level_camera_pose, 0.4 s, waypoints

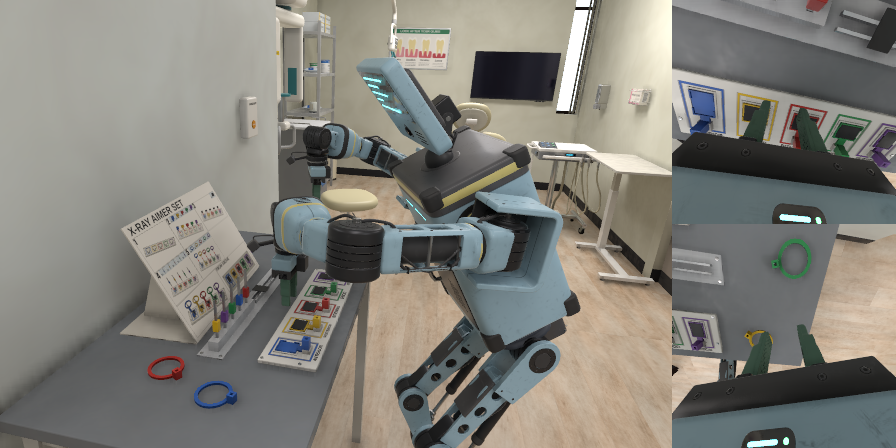R -55 431 1448, 0 100 1, -13 -1 99, 37. L -100 541 988, 0 100 0, 22 0 97, 38. Base. Camera 605, 1 33 94, 100 -3 0
R486608612500600501487499599037 L475635497500600500522500597038 B500500500

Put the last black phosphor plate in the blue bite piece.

R486608612500600500487500599037 L456637524500600501521499598038
